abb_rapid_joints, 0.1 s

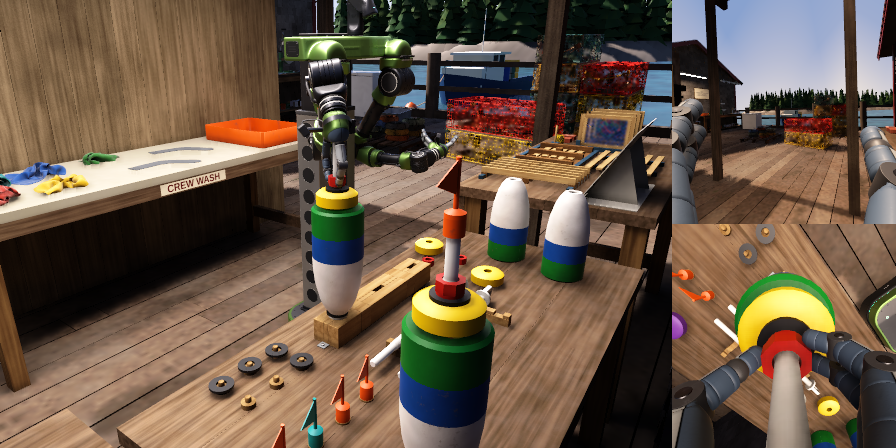R joints 52 66 68 10 -94 168, 533 -759 424, 0 0 -100, -82 58 0, 32, tips 0 -24 145, 12 23 146, -12 26 146. L joints 0 -42 135 -102 -74 160, 178 439 312, -39 84 38, 88 46 -12, 126, tips 0 75 145, 12 -74 147, -12 -74 147. Torso joints 518. Base. Camera 1256 -1664 726, -59 73 -34, 78 62 -1
T_ROB_R: MoveAbsJ [51.5,65.8,67.7,10.4,-94.3,168.3], vmax, fine, tool0;
T_ROB_R: g_MoveTo 31.5;
T_ROB_R: Set_thumb [0.0,-23.7,144.6];
T_ROB_R: Set_index [11.5,23.3,145.6];
T_ROB_R: Set_middle [-11.5,26.5,146.5];
T_ROB_L: MoveAbsJ [0.1,-41.7,134.7,-102.0,-73.9,160.3], vmax, fine, tool0;
T_ROB_L: g_MoveTo 126.1;
T_ROB_L: Set_thumb [0.0,75.1,145.4];
T_ROB_L: Set_index [11.5,-74.1,146.5];
T_ROB_L: Set_middle [-11.5,-74.1,146.5];
Set_torso [517.8];
Set_base [0.0,0.0,0.0];

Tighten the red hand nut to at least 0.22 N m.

T_ROB_R: MoveAbsJ [51.6,65.9,67.5,11.3,-94.4,167.3], vmax, fine, tool0;
T_ROB_R: g_MoveTo 16.9;
T_ROB_R: Set_thumb [0.0,-21.3,143.6];
T_ROB_R: Set_index [11.5,21.8,145.1];
T_ROB_R: Set_middle [-11.5,23.5,145.5];
